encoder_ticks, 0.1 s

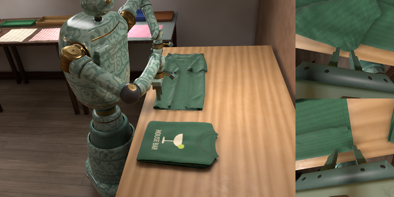R joints 73 5 -88 103 105 -116 118, 349 48 73, -1 1 -100, 30 -95 -1, 46. L joints 51 111 -95 142 72 -56 -106, 175 420 46, 0 -1 -100, 29 -96 1, 29. Torso joints 317. Base. Camera 990 -1181 993, -42 72 -56, 89 44 -10
2884,2110,1047,3223,3245,727,3386,46,2632,3316,964,3662,2863,1409,844,29,317,0,0,2048

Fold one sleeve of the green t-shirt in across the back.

2884,2117,1048,3226,3244,728,3382,46,2630,3311,956,3659,2851,1414,850,29,317,0,0,2048
